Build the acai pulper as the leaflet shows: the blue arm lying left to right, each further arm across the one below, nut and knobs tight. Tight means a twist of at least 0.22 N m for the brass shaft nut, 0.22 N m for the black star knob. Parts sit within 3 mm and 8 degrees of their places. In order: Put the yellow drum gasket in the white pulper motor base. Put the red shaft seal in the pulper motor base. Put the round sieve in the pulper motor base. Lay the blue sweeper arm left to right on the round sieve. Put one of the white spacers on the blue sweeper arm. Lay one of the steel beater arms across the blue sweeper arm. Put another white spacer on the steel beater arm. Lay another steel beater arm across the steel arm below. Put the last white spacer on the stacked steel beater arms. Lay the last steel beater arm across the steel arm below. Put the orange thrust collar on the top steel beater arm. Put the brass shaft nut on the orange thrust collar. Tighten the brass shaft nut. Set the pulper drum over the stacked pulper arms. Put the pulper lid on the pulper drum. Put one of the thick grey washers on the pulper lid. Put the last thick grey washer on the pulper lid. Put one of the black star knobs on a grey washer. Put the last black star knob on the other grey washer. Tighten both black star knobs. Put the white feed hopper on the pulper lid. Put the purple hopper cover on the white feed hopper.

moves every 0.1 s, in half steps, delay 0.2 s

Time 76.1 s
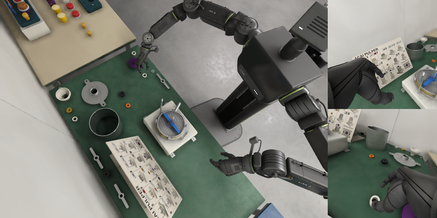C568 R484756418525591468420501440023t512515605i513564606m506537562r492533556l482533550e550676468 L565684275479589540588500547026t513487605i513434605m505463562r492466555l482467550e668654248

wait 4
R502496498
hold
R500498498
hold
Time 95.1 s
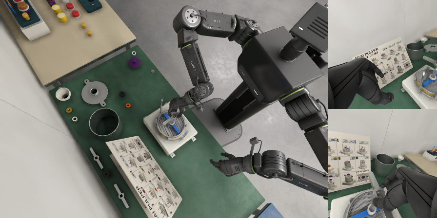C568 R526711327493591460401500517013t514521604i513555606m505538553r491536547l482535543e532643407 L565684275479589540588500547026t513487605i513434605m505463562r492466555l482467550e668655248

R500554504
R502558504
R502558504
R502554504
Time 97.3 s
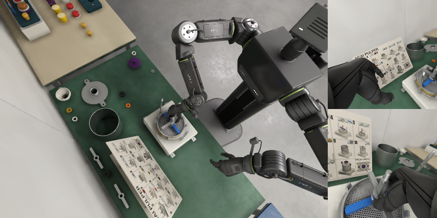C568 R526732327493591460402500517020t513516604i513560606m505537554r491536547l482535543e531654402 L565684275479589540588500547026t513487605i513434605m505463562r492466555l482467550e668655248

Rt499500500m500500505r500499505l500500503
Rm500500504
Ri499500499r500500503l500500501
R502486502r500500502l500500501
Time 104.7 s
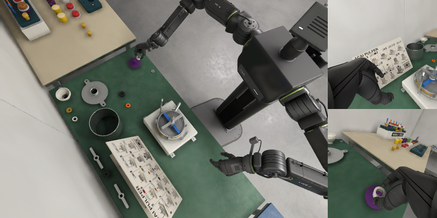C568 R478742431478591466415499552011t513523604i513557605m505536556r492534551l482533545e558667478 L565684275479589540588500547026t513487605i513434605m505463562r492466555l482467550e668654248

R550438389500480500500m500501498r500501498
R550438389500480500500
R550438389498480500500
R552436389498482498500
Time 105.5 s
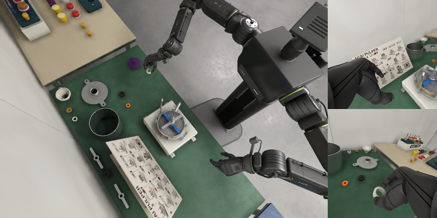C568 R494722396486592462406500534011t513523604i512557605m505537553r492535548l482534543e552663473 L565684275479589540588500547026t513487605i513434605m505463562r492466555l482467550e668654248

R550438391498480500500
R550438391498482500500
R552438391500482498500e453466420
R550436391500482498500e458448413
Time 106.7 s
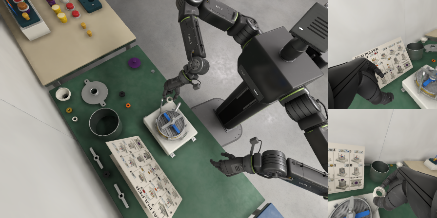C568 R520691339499592460400500502011t513523604i512557605m505537553r492535547l482535543e535637432 L565684275479589540588500547026t513487605i513434605m505463562r492466555l482467550e668655248

R519592460498482500500e482550455
R509596487498484500500
R504574500
R502542504500494500500
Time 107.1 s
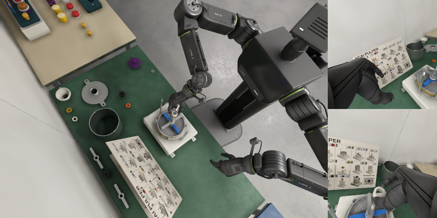C568 R525701326503592460400500492011t513523604i512557605m505537553r492535547l482535543e533639418 L565684275479589540588500547026t513487605i513434605m505463562r492466555l482467550e668655248

Rt500510498i502488497r499501499
Rt499506499i501493498
Rt499505499i501494498m500500501r500501500l500500501
R500500504t500506499m500500502r500500501
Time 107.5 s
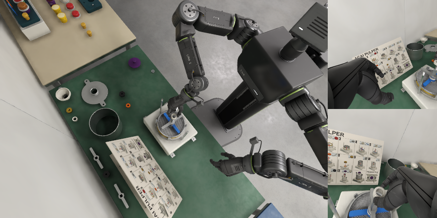C568 R526708326505592460401500488012t513523604i512557605m505537553r491536547l482535543e531644417 L565684275478589540588500547026t513487605i513434605m505463562r492466555l482467550e668655248

Rr500499502
Ri501494499
R501500506
hold
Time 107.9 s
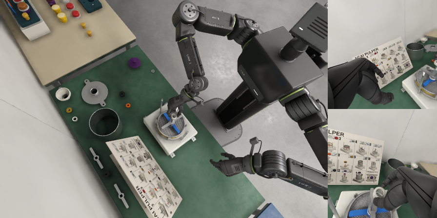C568 R525709326505592460401500488013t513522605i513557605m505537554r491535548l482535544e531645417 L565684275479589540588500547026t513487605i513434605m505463562r492466555l482467550e668655248

R501500506
hold
hold
hold
R502512502
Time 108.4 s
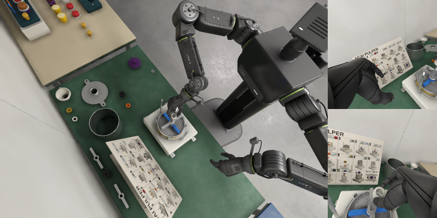C568 R525709327505592460401500488012t513522605i513557605m505537555r491535549l482535544e531645418 L565684275479589540588500547026t513487605i513434605m505463562r492466555l482467550e668655248

R504528500
R504544502
R504552502e495528486
R502558504
R502560504
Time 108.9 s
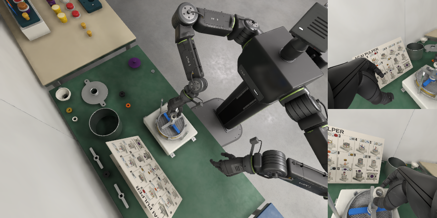C568 R526713327505592460401500488012t513522605i513557605m505537555r491535549l482535544e531647416 L565684275478589540588500547026t513487605i513434605m505463562r492466555l482467550e668655248

R502558504
R500552502
R500542502
R502532502e499518490
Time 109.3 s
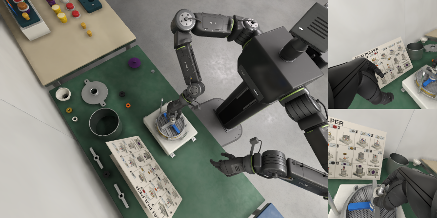C568 R526723327505592460401500488012t513522605i513557605m505537555r491535549l482535544e530653415 L565684275479589540588500547026t513487605i513434605m505463562r492466555l482467550e668655248

R502518504
R500506504498500500500
R500502504t502507499m500500501l501499501
Rt502508498i501492498l501500500
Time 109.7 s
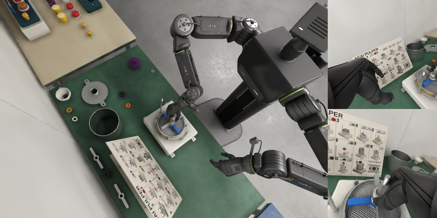C568 R526729327505592460401500488012t513522605i513557605m505537555r491535549l482535544e529657413 L565684275478589540588500547026t513487605i513434605m505463562r492466555l482467550e668655248

Rt501509498i501491498m500500499r500501499
Rt501511497i502489497l500501499
Rt500505499i500495499m500500499r500500499
Rt500499500i500501500m500500501r500499501l500499501
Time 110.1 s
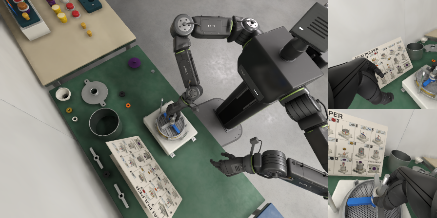C568 R526729327505591460401500488012t514523605i513557605m505537555r491535549l482535544e529657413 L565684275478589540588500547026t513487605i513434605m505463562r492466555l482467550e668655248

Rl500499501
Rt500498500i500502500
Rt500498500i500502500
Rt500497500i500503500
Rt500495500i500506500m500499503r500500502l500500501
Rt499496500i500507501m500499505r500498503
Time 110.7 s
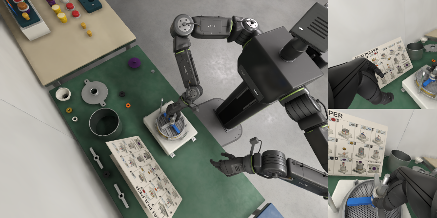C568 R526729327505591460401500488015t514520605i513559605m505537555r492535549l482534545e529658413 L565684275479589540588500547026t513487605i513434605m505463562r492466555l482467550e668655248

Rt499497500i500506501m500500505l501498503
Ri500501500m500500504r500499503
Ri500498500l501499503
Rm500500502
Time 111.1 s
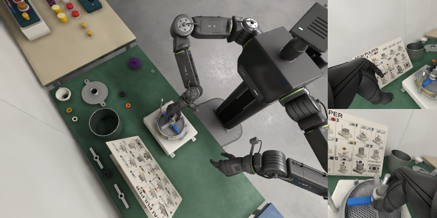C568 R526730327505591460401500488023t513516605i513566606m505537560r492533552l482533547e529658413 L565684275479589540588500547026t513487605i513434605m505463562r492466555l482467550e668655248

R500486502r500500501
R500466502r500500501l500500501
R500438502l500500501
R502410502r500501501e507444511
R502388502e511428515
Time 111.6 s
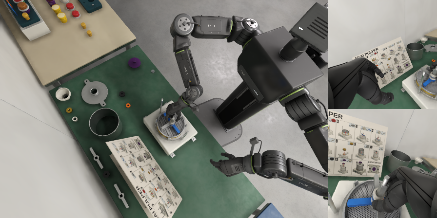C568 R526728327505591460401500488022t513515605i513564606m505537562r492533554l482532549e529656414 L565684275479589540588500547026t513487605i513434605m505463562r492466555l482467550e668655248

R502376502e514424521
R502378502e516430523
R500390502e518438518
R500416502
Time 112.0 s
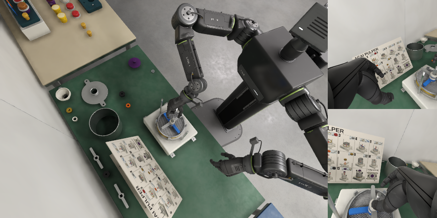C568 R526711327504591459401500488022t513515605i513564606m505537562r492534555l482533550e531646417 L565684275479589540588500547026t513487605i513434605m505463562r492466555l482467550e668655248

R500452502
hold
hold
R500498504
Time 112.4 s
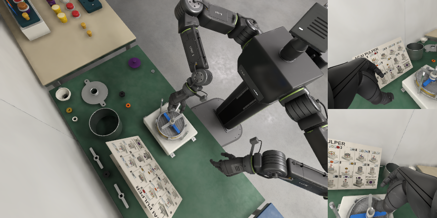C568 R526695327505591460401500488022t513515605i513564606m505537562r492534555l482533550e534637420 L565684275478589540588500547026t513487605i513434605m505463562r492466555l482467550e668655248

hold
R502498504
B501495506
B504487515
B507477527
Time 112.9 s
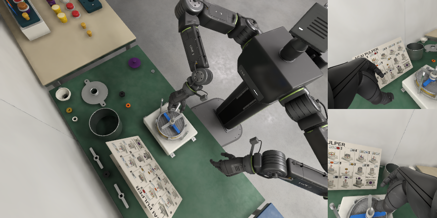C568 R526694326505591460401500488022t513515605i513564606m505537562r492534555l482533550e533637420 L566684275478589540588500548026t513487605i513434605m505463562r492466555l482467550e668655248

B510469537
B513460547
B516453556
B519447564
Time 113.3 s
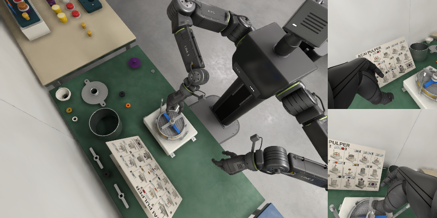C568 R522695324509591460403500477022t513515605i513564606m505537562r492534555l482533550e520637418 L567684277474589537582500557026t513487605i513434605m505463562r492466555l482467550e672654261

B521442570
B522438574
B523435578
B524434579
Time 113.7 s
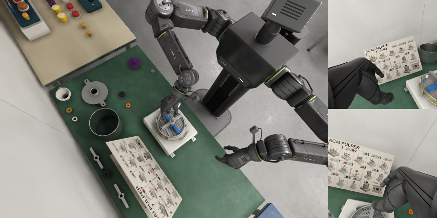C568 R518695319516591463408500461022t513515605i513564606m505537562r492534555l482533550e502637412 L570684280468589532571500570026t513487605i513434605m505463562r492466555l482467550e676655280

B524434579
B523436577
B522439574
B521443569
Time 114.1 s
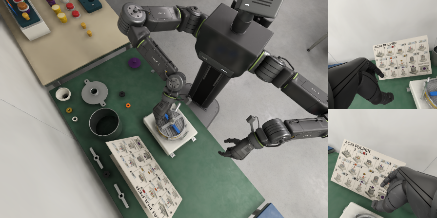C568 R512695311525591468421500438022t513515605i513564606m505537562r492534555l482533550e471637394 L573684287461589523551500586026t513487605i513434605m505463562r492466555l482467550e675655317

B518447563
B515454555
B513462546
B510470536
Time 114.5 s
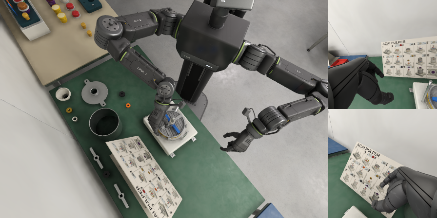C568 R510695304530591473433500426022t513515605i513564606m505537562r492534555l482533550e457637381 L574684291458589516535500594026t513487605i513434605m505463562r492466555l482467550e670655336

B507478526
B504488514
hold
hold
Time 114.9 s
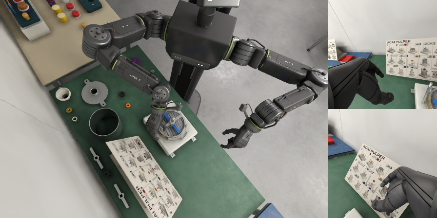C568 R509695300533591476441500419022t513515605i513564606m505537562r492534555l482533550e447637369 L574684294456589511526500597026t513487605i513434605m505463562r492466555l482467550e664655350

hold
hold
hold
hold
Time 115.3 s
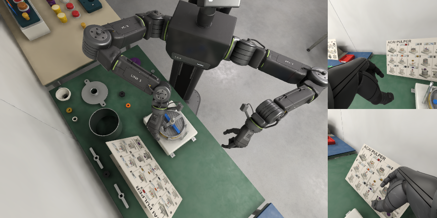C568 R510694300533591476441500419022t513515605i513564606m505537562r492534555l482533550e447637370 L575684294456589512526500597026t513487605i513434605m505463562r492466555l482467550e664655350

hold
hold
R494484503
R482470502
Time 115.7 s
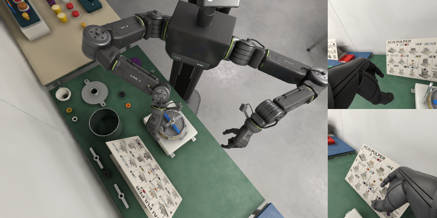C568 R509695300533591476441500419022t513515605i513564606m505537562r492534555l482533550e447637370 L574684293456589512526500597026t513487605i513434605m505463562r492466555l482467550e664655350

R460462500
R439464495500498504500
R417470493503494508500
R405476490505492512500e464496547
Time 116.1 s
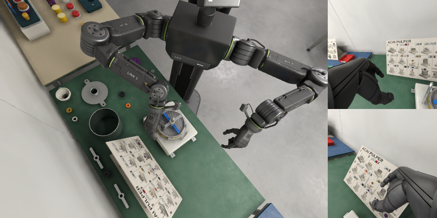C568 R504689300532592476441500419022t513515605i513564606m505537562r492534555l482533550e444635374 L574684294456589512526500597026t513487605i513434605m505463562r492466555l482467550e664655350

R397480491507490515500e466496549
R393484492507490515500e470500545
R393492492508490517500e472506541
R393498490508488517500e473514535
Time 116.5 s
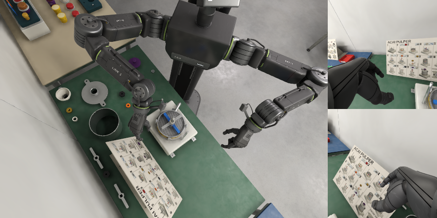C568 R487686298526595481446498416022t513515605i513564606m505537562r492534555l482533550e438635382 L574684294456589512526500597026t513487605i513434605m505463562r492466555l482467550e664655350

R395508489506488518500e478514528
R395518489506488518500
R399530491506490518500
R401538493507490515500
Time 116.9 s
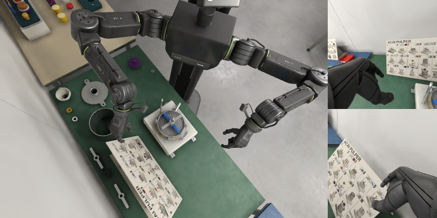C568 R471687296519597486451497413022t513515605i513564606m505537562r492534555l482533550e434637387 L574684294456589512526500597026t513487605i513434605m505463562r492466555l482467550e664655350

R407548492508490517500
R409554492506490518500
R413558492506490518500e494526497
R413562494506490518500e495524494
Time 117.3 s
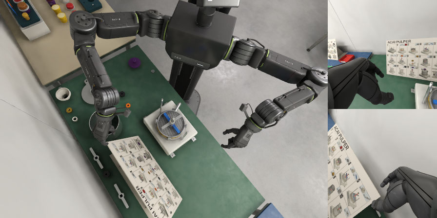C568 R454694294510599491457497410022t513515605i513564606m505537562r492534555l482533550e431641389 L574684294456589512526500597026t513487605i513434605m505463562r492466555l482467550e664655350

R417564493506488518500e499524488
R419568493506488518500
R427574493506488518500
R435582494508490517500
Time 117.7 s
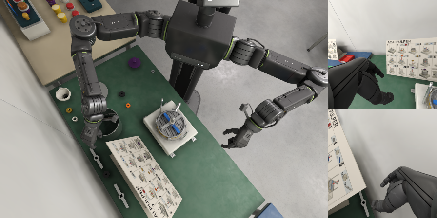C568 R439704292501600495464496407022t513515605i513564606m505537562r492534555l482533550e430645389 L574684294456589512526500597026t513487605i513434605m505463562r492466555l482467550e664655350

R447590497508490517500
R460596498505490516500
R476602498505488516500
R486606499506488518500
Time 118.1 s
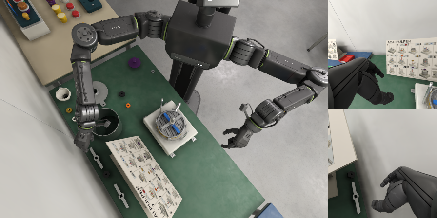C568 R428719291491600500471497404022t513515605i513564606m505537562r492534555l482533550e430651386 L574684294456589512526500597026t513487605i513434605m505463562r492466555l482467550e664655350

R496608500506488518500
R502608500506490518500
R506606499505490516500
R504602496505490516500
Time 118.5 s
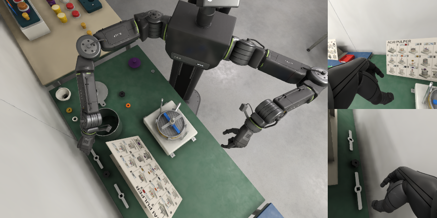C568 R424740291480598503478499402022t513515605i513564606m505537562r492534555l482533550e433662379 L574684294456589512526500597026t513487605i513434605m505463562r492466555l482467550e664655350

R502580480
R502552460501496506500
R501524450
R502508452
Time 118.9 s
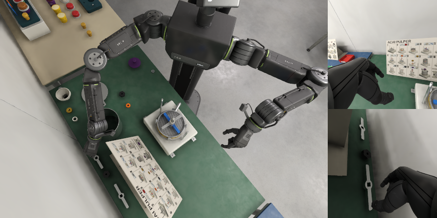C568 R424753289474596505483500402022t513515605i513564606m505537562r492534555l482533550e437670375 L574684294456589511526500597026t513487605i513434605m505463562r492466555l482467550e664655350

R501500468
hold
hold
hold
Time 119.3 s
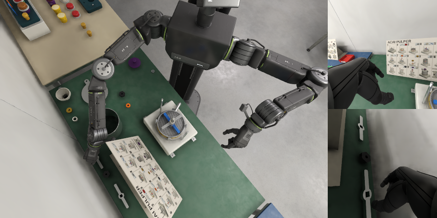C568 R424756281473596505483500401022t513515605i513564606m505537562r492534555l482533550e444675368 L574684293456589512526500597026t513487605i513434605m505463562r492466555l482467550e664655350

hold
R502498502
hold
hold
R500508504500498500500
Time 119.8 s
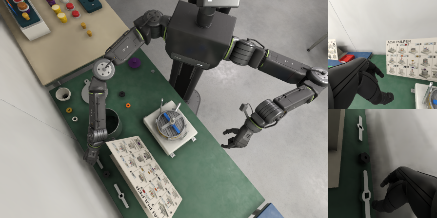C568 R424756281473596505483500401022t513515605i513564606m505537562r492534555l482533550e445676367 L574684294456589512526500597026t513487605i513434605m505463562r492466555l482467550e664655350

R503520506
R503532506500498500500
R503538506500498500500
R501538506
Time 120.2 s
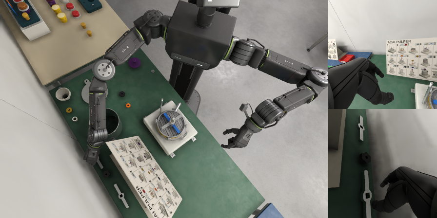C568 R424758281473596504484500401022t513515605i513564606m505537562r492534555l482533550e446678367 L574684294456589512526500597026t513487605i513434605m505463562r492466555l482467550e664655350

R503536506
R502528504
R500522504
R500514502
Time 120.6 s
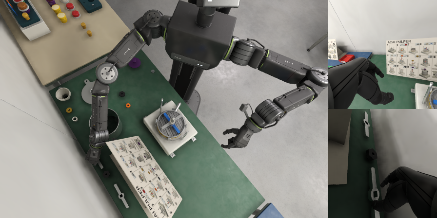C568 R425764281473596504484500401022t513515605i513564606m505537562r492534555l482533550e448682366 L574684294456589512526500597026t513487605i513434605m505463562r492466555l482467550e664655350

hold
hold
R500500504
hold
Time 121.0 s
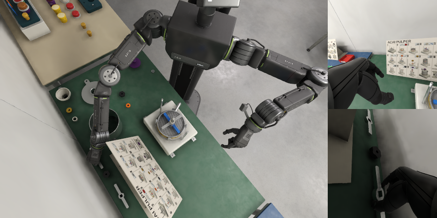C568 R425767281473596504484500401022t513515605i513563606m505537562r492534555l482533550e450684365 L574684294456589512526500597026t513487605i513434605m505463562r492466555l482467550e664655350

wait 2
Rt500505500i500494500
hold
Rt500505500
Rt500502500i500493500
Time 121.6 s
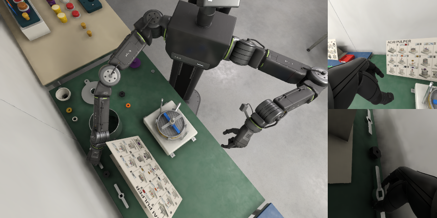C568 R425767281473596504485500401020t512517605i512562606m505537562r492534555l482533550e450684365 L574684294456589512526500597026t513487605i513434605m505463562r492466555l482467550e664655350

Rt500500499i500493500
Ri501493500
R498492504i501491500
R499476506t500505499i501492498e488476503
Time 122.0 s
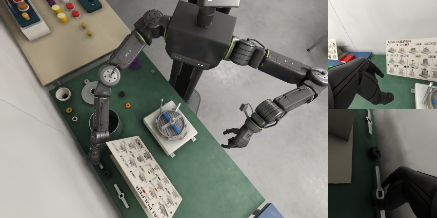C568 R425767281473596504485500401016t512518604i512557606m505537562r492534555l482533550e450684365 L574684294456589512526500597026t513487605i513434605m505463562r492466555l482467550e664655350

R497456514t501513498i502487496m500500498r500500498l500501499e471456511
R494436525t502520495i503484493m500500497l501500498e456440522
R487426539t502516496i503486494r500500497e442440543
R483418552t501511497i502491496m500500497l501500498e433444562
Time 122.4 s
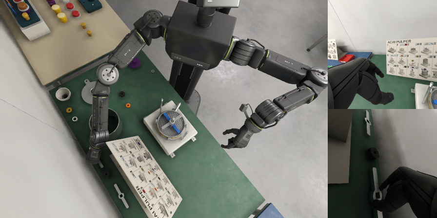C568 R424764282473596504485500401010t512521604i513550605m505537562r492534555l482533549e447681366 L574684293456589512526500597026t513487605i513434605m505463562r492466555l482467550e664655350

R479418558t499492503i498509504m500500503r500500502l500500502
R484438546t499496503i498506504
Rt499498502i498504503
Rt500503501i500498501m500500501
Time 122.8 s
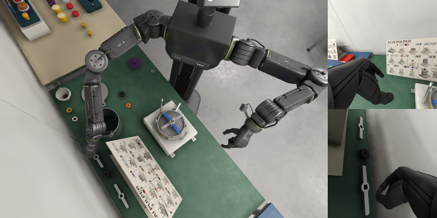C568 R422751289472596504484499401000t513531602i515542602m505537559r492534553l483533548e436671375 L574684294456589512526500597026t513487605i513434605m505463562r492466555l482467550e664655350

Rt500505501i501495500
Rt500504500
Rt500505500
Rt500505500
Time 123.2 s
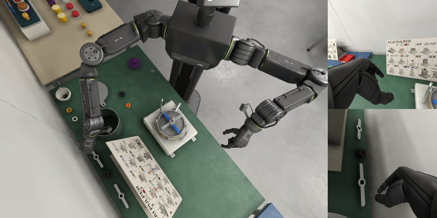C568 R421747292473596504485500401000t513530604i514545606m505537563r492534555l482533550e434668379 L574684294456589512526500597026t513487605i513434605m505463562r492466555l482467550e664655350

R500482504498504496500t500501500i499502500
R500458502495510492500t500492500i499510501
R498424502493518487500t500484500i498520501
R496396502492524481500t500483500i499520500
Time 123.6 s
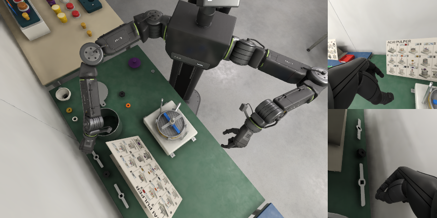C568 R421745292474596504483499401000t513533605i514544606m505537563r492534555l482533550e433667380 L574684294456589512526500597026t513487605i513434605m505463562r492466555l482467550e664655350

R496376502490528477500t500488499e484448528
R498370502490530475500i500505498e487448529
R500428502490532475500e493472517
R500516500490532475500e502512496
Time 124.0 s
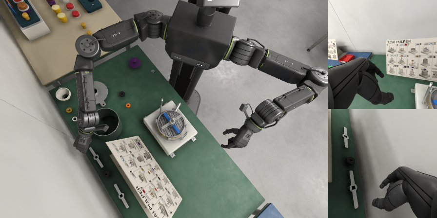C568 R420731292483599502472497404020t513517605i513562606m505537563r492534555l482533550e430662384 L574684294456589512526500597026t513487605i513434605m505463562r492466555l482467550e664655350

R500594498490532473500
R498628496488532473500
R503634488490528481500
R510628479497524492500
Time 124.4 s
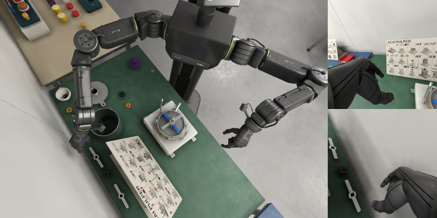C568 R421731291500600497452498413022t513515604i513563605m505537562r492534555l482533550e431664384 L574684294456589512526500597026t513487605i513434605m505463562r492466555l482467550e664655350

R517606466504514504500
R520576456511508511500
R517542462509502513500
R510518477
